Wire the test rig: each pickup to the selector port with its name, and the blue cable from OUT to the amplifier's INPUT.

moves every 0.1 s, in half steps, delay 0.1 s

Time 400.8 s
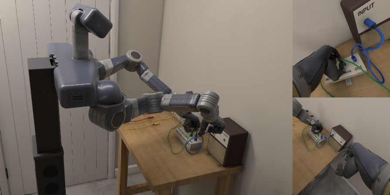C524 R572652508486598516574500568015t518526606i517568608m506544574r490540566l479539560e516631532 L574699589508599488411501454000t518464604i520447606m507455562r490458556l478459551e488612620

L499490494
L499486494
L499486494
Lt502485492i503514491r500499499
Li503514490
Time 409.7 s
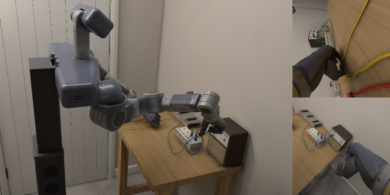C524 R572652508486598516574500568015t518526606i517568608m506544574r490540566l479539560e516630532 L529715633563572530455501590007t518469606i518439608m507457574r490460566l478461559e426630642

Li501505500
Lt500499500i500502499
Lt501496499i501504498m500500499r500500499l500500499
Lt500494498i501506497m500500497r500500497l501500497
Lt501494498
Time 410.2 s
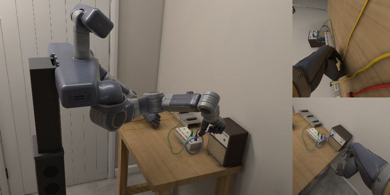C524 R572652509486598516574500568015t518526606i517568608m506544574r490540566l479539560e516630532 L528716633562572530455501589002t517467605i519442606m507457572r490460564l479461558e426630642

Li501505499m500500497r500500497
Li501505499m500500497r500500497l501500498
Lm500500497l500500498
Lt501496499i501506499m500500497r500500497l500500498
Lm500500497r500499497l500500498
L496506502t501495498i501507497m500500497l500499498
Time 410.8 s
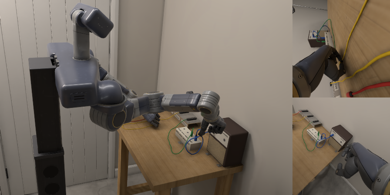C524 R572652508486598516574500568015t518526606i517568608m506544574r490540566l479539560e516630532 L528715633562572530455501589001t517465605i519442607m507457567r490460559l479460554e426630642

L498500503499498502500t502488494i503513493m500499498
L498490503496496502500t503480488i505520487m500499498r500499499l500499499
L501474498491490503500t503479487i505521486r500499499l500499499
L506458492485486505500t502480487i504520487m500499498r500499498l500499498
L514454486480484506500t501484490i503516490m500499498
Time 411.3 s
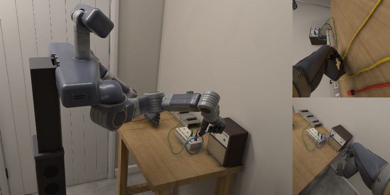C524 R572652509486598515574500568015t518526606i517568608m506544574r490540566l479539560e516630532 L529711633558576529449506586001t518466606i519443608m507455564r490458557l478459552e427624643

L519460482476482508500t501488493i503512493m500499498r499499498l500499498
L524466478473480508500t501489494i502511494
L527470477473480508500i502511493r499499499
L528472475474480507500
L527472477474480507500
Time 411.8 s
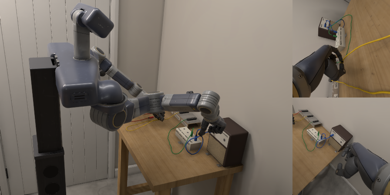C524 R572652509486598515574500568015t518526606i517568608m506544574r490540566l479539560e516630532 L535702627547586518433521572002t517466606i518443608m507454562r489457555l478458550e434616644

L527472477473480508500
L526474474473480508500
L525478476473480508500
L527484477473480508500
L527488477473480508500
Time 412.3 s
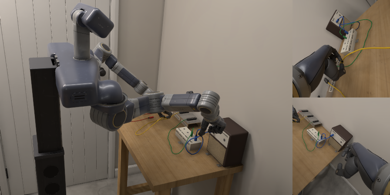C524 R572652509486598515574500568015t518526606i517568608m506544574r490540566l479539560e516630532 L543696621537593503419531550002t518466606i519444608m507454562r489457555l478458550e443610643

L525492476473480508500
L526492479474478507500
L527492477474478507500
L525494476473480508500
L525494476475480510500
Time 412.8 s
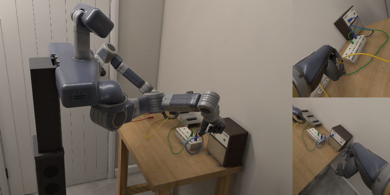C524 R572652509486598515574500568015t518526606i517568608m506544574r490540566l479539560e516630532 L551695614530594483408533522002t518466606i519444608m507454562r489457555l478458550e451609642

L527494477475480510500
L525494476473480508500
L524494478474480507500
L524494478474480507500
L525494476473480508500
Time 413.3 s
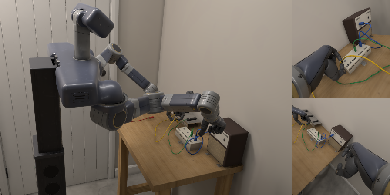C524 R572652509486598515574500568015t518526606i517568608m506544574r490540566l479539560e516630532 L558693607528589464404528495002t518466606i519444608m507454562r489457555l478458550e458609639

L524496478473480508500
L524496478473480508500
L525498476473480508500
L525498476475480510500
L523498477475480510500
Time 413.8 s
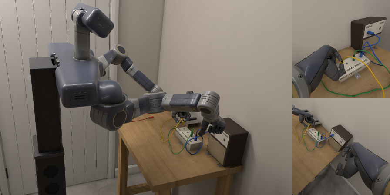C524 R572652509486598515574500568015t518526606i517568608m506544574r490540566l479539560e516630532 L565693601528581449405516473002t518466606i519444608m507454562r489457555l478458550e465610636

L523498477474480507500
L522502478474480507500
L515508484478484507500
L509512489484486506500
L506512492491490503500
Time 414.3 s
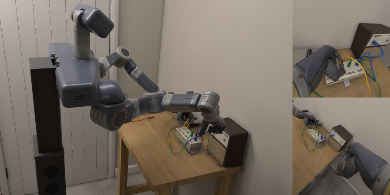C524 R572652509486598515574500568015t518526606i517568608m506544574r490540566l479539560e516630532 L571694596532571437410502456002t518466606i519444608m507454562r489457555l478458550e470614634

L501510496494496501500
hold
hold
hold
L498500499
L498502499499500497500
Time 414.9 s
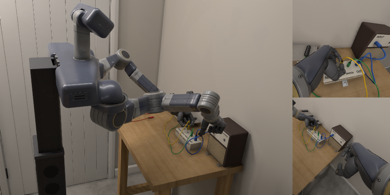C524 R572652509486598516574500568015t518526606i517568608m506544574r490540566l479539560e516630532 L571696596533569436411500454002t518466606i519444608m507454562r489457555l478458550e470616634

L498502499
L499504502501500496500
L499508502501500496500
L497508501
L497508498
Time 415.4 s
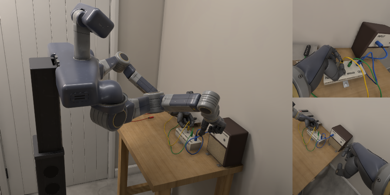C524 R572652509486598515574500568015t518526606i517568608m506544574r490540566l479539560e516630532 L571698597535568436411503454002t518466606i519444608m507454562r489457555l478458550e468620635

L498508496
L498508499
L497510498
L497510498t501487493i503513491m500500501l500500501
L499510497t501484491i503515490
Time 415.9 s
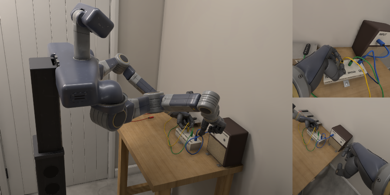C524 R572652509486598516574500568015t518526606i517568608m506544574r490540566l479539560e516630532 L571700597535568436411503454002t518466606i519444608m507454562r489457555l478458550e468623635

L499508497500500500500t502482489i504517488
L497506498t502479487i505519486
Lt502477485i505521484
Lt502476484
hold
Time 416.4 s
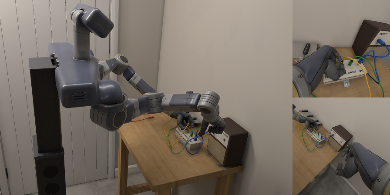C524 R572652509486598516574500568015t518526606i517568608m506544574r490540566l479539560e516630532 L571700597536568436411503454002t518466607i519444608m507454563r489457555l477458551e468623635

Lt501484490i503515490
L497502498t500496498i501504498
L498498499t500501500i500499500
L499494497502500501500t500503500i499498500
L498488496506500502500t500505501i499496500
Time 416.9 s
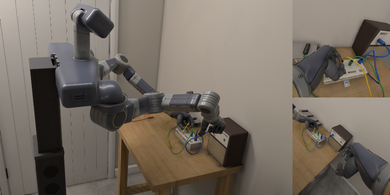C524 R572652509485598515574500568015t518526606i517568608m506544574r490540566l479539560e516630532 L571700597535569436411503454005t518468607i518442608m507454563r489457555l477458551e468622635

L498484496514500507500t500504500i499496500
L497486493523500513500t500502500i499496500m500501502r500501502l500500501
L500488493526500515500t500499499i500497500m500502506r500501504l500501502
L500488493528500516500i500498500m500502507r500502507l501503505
L500488493528498516500m499501507r500500505l501502504
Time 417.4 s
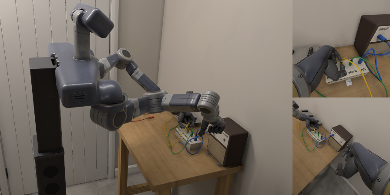C524 R572652509486598515574500568015t518526606i517568608m506544574r490540566l479539560e516630532 L571697597527583451411502454008t518470606i518437608m507456568r490459559l477459553e474611632

L499490494529500517500m499500506r500500502l501502505
L498492496529500517500r500500502l501501504e543446456
L498492496529500514500e532468466
L496496495528500516500r500500502e529484471
L498498496528500516500r500500502e528494473
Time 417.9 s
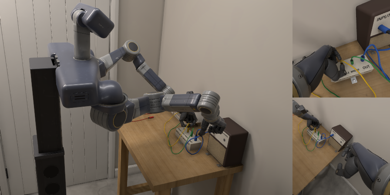C524 R572652508486598516574500568015t518526606i517568608m506544574r490540566l479539560e516630532 L570696597513596476411501454008t518469606i518437608m506457574r490459564l478461559e483599623

L499498497521500512500
L499498497514500507500e511506491
L497498498r500501501
L496500499502500501500
L497498501
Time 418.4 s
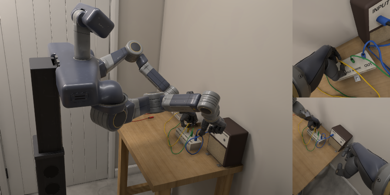C524 R572652508486598516574500568015t518526606i517568608m506544574r490540566l479539560e516630532 L570696597507599488411500454008t518469606i518437608m506457574r490460565l478461559e486599620

hold
Lt499495500i500505500
L498500499
L499502502i500505500e498516506
L499502504i501505500e495522511
Li500505500e495522511
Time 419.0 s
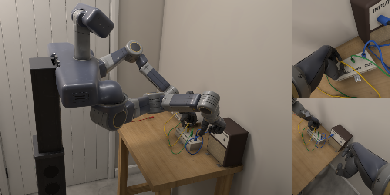C524 R572652508486598516574500568015t518526606i517568608m506544574r490540566l479539560e516630532 L570696598506599488411500454001t517465606i518441608m506457574r490460566l478461559e485601621

L498502499t501499500i501505500
L498502499t500498500i500505499e498518506
L498504499t500500499i500502498e497522508
L497508498t501494497i502507496m500500498r500500498l501499499e498522506
L497514498t502489494i503512493m500500497r500500497l501500497e502518501
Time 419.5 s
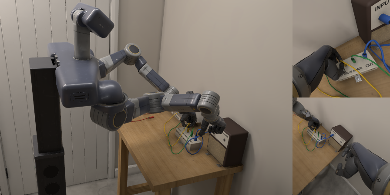C524 R572652508486598516574500568015t518526606i517568608m506544574r490540566l479539560e516630532 L571697598507599488411500454000t517464606i519446608m506457574r490460566l478461559e483606624

L495520497t502487493i503513492e506522499
L493526496i502513492m500500497r500500497l501500497e507520497
L492534497m500500497r500500497e507524497
L493540496m500500497l501499498e506534499
L494540491m500500497r500499497l500500498e501538503
